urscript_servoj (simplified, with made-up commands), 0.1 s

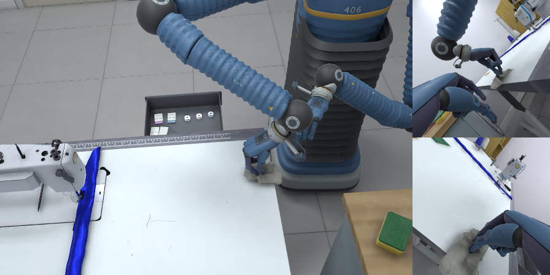R joints 117 51 -120 115 74 -101 148, 670 -349 128, 2 3 -100, 7 -100 -3, 0, tips 17 30 144, 18 46 143, 7 37 68, -9 35 58. L joints 39 6 -61 125 -17 -79 42, 569 -215 131, 52 -25 -82, -74 34 -57, 20, tips 15 -16 144, 15 -67 142, 6 -35 81, -9 -32 70. Torso joints 230. Camera 1383 -429 1148, -64 -6 -77, -3 100 -5
right: servoj([2.0390, 0.8868, -2.0958, 2.0037, 1.2871, -1.7549, 2.5903])
right: rq_move(255)
right: set_thumb([0.017, 0.030, 0.144])
right: set_index([0.018, 0.046, 0.143])
right: set_middle([0.007, 0.037, 0.068])
right: set_ring([-0.009, 0.035, 0.058])
left: servoj([0.6784, 0.1039, -1.0594, 2.1891, -0.2974, -1.3732, 0.7397])
left: rq_move(211)
left: set_thumb([0.015, -0.016, 0.144])
left: set_index([0.015, -0.067, 0.142])
left: set_middle([0.006, -0.035, 0.081])
left: set_ring([-0.009, -0.032, 0.070])
set_torso([0.230])

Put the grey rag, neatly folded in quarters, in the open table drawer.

right: servoj([2.0394, 0.8928, -2.0967, 2.0018, 1.2831, -1.7538, 2.5831])
right: set_thumb([0.016, 0.045, 0.143])
right: set_index([0.018, 0.031, 0.136])
right: set_middle([0.006, 0.037, 0.066])
right: set_ring([-0.009, 0.035, 0.057])
left: servoj([0.6906, 0.1084, -1.0557, 2.1823, -0.2632, -1.3596, 0.7248])
left: set_thumb([0.014, -0.015, 0.144])
left: set_middle([0.006, -0.035, 0.080])
